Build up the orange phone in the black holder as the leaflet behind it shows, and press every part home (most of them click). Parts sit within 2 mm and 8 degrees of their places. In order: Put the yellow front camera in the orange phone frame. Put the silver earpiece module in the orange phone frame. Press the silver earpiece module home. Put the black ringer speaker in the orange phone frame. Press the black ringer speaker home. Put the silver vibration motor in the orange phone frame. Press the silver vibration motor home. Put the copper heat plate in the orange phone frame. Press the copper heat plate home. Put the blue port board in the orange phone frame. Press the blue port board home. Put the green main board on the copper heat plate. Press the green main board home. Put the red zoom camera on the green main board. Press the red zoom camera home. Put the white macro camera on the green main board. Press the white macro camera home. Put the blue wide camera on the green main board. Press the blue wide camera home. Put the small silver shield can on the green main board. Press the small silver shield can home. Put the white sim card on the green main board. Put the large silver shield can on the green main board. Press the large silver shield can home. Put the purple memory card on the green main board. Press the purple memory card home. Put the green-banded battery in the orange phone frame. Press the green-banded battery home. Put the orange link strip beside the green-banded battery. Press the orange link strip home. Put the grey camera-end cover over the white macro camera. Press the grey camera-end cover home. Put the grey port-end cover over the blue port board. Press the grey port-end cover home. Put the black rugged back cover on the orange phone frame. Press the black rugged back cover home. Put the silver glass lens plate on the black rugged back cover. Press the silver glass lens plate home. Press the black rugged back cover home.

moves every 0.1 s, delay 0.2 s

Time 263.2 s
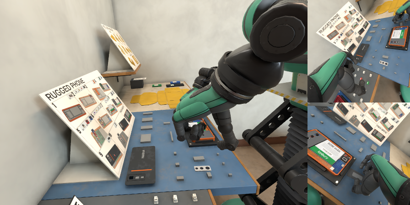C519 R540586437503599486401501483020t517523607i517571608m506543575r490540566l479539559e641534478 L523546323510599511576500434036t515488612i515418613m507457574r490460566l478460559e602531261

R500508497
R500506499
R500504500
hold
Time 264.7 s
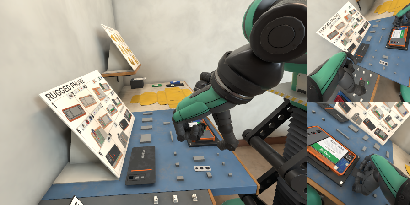C519 R540590435503599486401500483014t517526606i518566608m506544572r490540564l479539558e642535477 L523546323510599511576500434036t515488612i515418613m506457574r490460566l478460559e602531261

R500489500t500502499i501497499m500500497l500501498
R500488500r500501498
R500490500
R500494500t499501499
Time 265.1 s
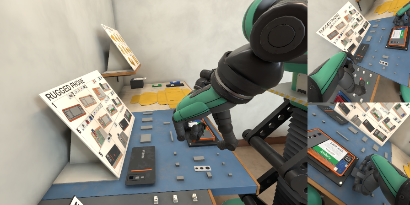C519 R540585435502599486401500483014t518526607i518566608m506544569r490540561l479540555e642534478 L523546323510599511575500434036t515488612i515418613m506457574r490460566l478460559e602531261

R500498500
hold
hold
R500497500500493500500
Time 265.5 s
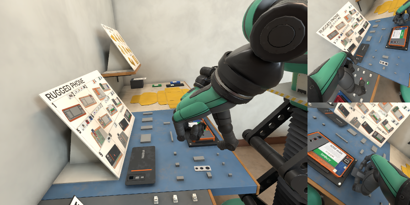C519 R540583435502599486401500483014t517526607i518566608m506544568r490541560l479540554e641534478 L523546323510599511575500434036t515488612i515418613m506457574r490460566l478460559e602531261

R500494499501485500500
R500492498501480499500
R500493496501480499500
R500495495500480500500
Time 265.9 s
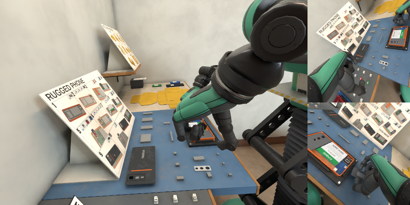C519 R540582435504599487405500470014t517526607i518566608m506544568r490541560l479540554e637529484 L523546323510599511576500434036t515488612i515418613m506457574r490460566l478460559e602531261

R501497493500480500500
R502498492500480500500
R501498492501480500500
R501499492501480500500
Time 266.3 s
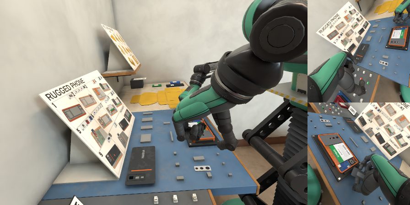C519 R541580433509599490417502444014t517526607i518566608m506544568r490541560l479540554e629523491 L523546323510599511576500434036t515488612i515418613m506457574r490460566l478460559e602531261

R501499492500480500500
R502499491500480499500
R502499491500480500500
R502500491501481500500
